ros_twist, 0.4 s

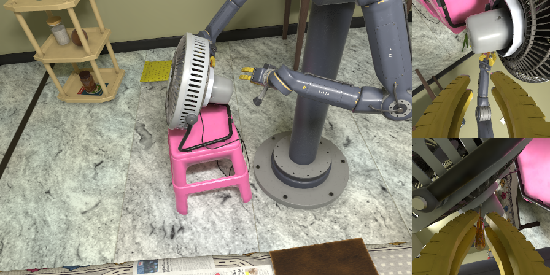R 480 -171 670, 0 100 -2, -37 -2 -93, 9. L 311 79 785, 44 -77 -47, 82 13 55, 35. Camera 424 1111 1589, 6 -67 -74, -100 2 -10

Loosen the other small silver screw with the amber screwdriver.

right_twist: {linear: {x: -0.022, y: 0.001, z: -0.017}, angular: {x: 0.01, y: 1.99, z: -0.06}}
right_gripper: {position: 0.000}
left_twist: {linear: {x: 0.000, y: 0.000, z: 0.000}, angular: {x: 0.00, y: 0.00, z: 0.00}}
left_gripper: {position: 0.034}
